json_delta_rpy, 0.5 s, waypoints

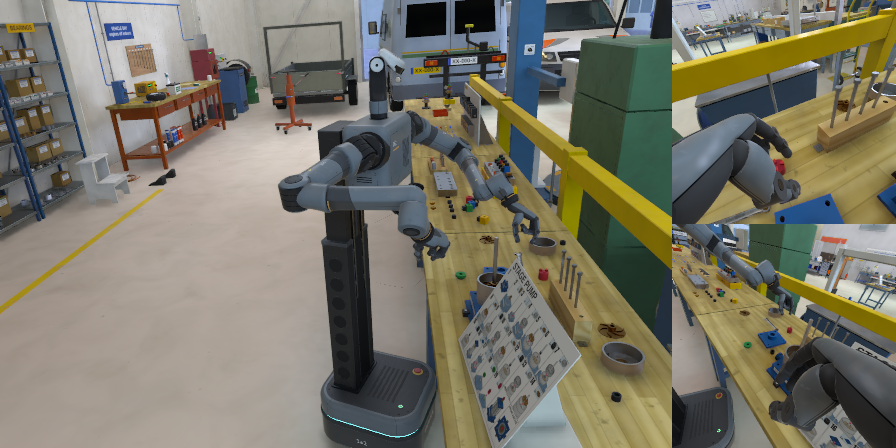R 332 -381 283, -32 27 -91, 64 77 0, 24, tips 17 26 124, 25 67 125, 6 67 125, -13 40 66. L 559 82 163, 3 -44 -90, -97 -24 9, 18, tips 17 -22 124, 26 -70 125, 6 -44 75, -13 -40 67. Base. Camera 701 -1641 933, -43 82 -38, 90 43 -7

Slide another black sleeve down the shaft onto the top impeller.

{"right": {"position": {"x": -0.2, "y": -0.2, "z": 0.2}, "thumb": {"thumb_x": 0.1, "thumb_y": -0.1, "thumb_z": 0.0}, "index": {"index_x": -0.3, "index_y": 0.8, "index_z": -0.1}, "middle": {"middle_x": 0.0, "middle_y": 0.6, "middle_z": 0.0}, "ring": {"ring_x": 0.0, "ring_y": 0.0, "ring_z": 0.1}}, "left": {"position": {"x": 42.5, "y": 193.6, "z": -25.5}, "rotation": {"roll": 0.1, "pitch": -0.2, "yaw": 24.0}, "thumb": {"thumb_x": 0.1, "thumb_y": 0.1, "thumb_z": 0.0}, "index": {"index_x": -0.2, "index_y": -0.1, "index_z": 0.0}, "middle": {"middle_x": 0.0, "middle_y": -0.5, "middle_z": 0.0}, "ring": {"ring_x": 0.1, "ring_y": 0.1, "ring_z": 0.5}}}
